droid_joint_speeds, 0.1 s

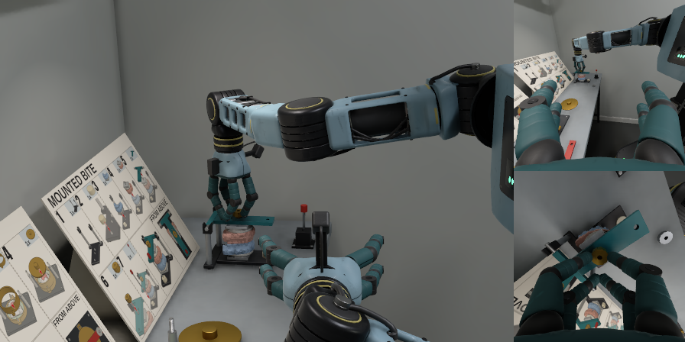R joints 81 13 92 70 -81 -87 159, 393 -626 116, 0 0 -100, -46 89 0, 18, tips 19 -17 130, 19 18 130, -19 6 131, -19 -6 131. L joints 38 23 -22 86 -60 92 -156, 450 42 298, -34 -94 -7, -94 34 0, 112, tips 19 66 131, 19 -66 131, -19 -66 131, -19 66 131. Torso joints 750. Base. Camera 754 843 679, -26 -92 -30, -96 28 -3

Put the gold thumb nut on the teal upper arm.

[-0.08, -0.13, -0.10, 0.22, 0.09, -0.11, -1.96, 0.80, 0.000, -0.019, 0.001, 0.000, 0.029, 0.001, 0.000, 0.028, 0.001, 0.000, -0.020, 0.001, 0.00, 0.00, 0.00, 0.00, 0.00, 0.00, 0.00, 0.00, 0.000, 0.000, 0.000, 0.000, 0.000, 0.000, 0.000, 0.000, 0.000, 0.000, 0.000, 0.000, 0.000, 0.000, 0.000, 0.00]
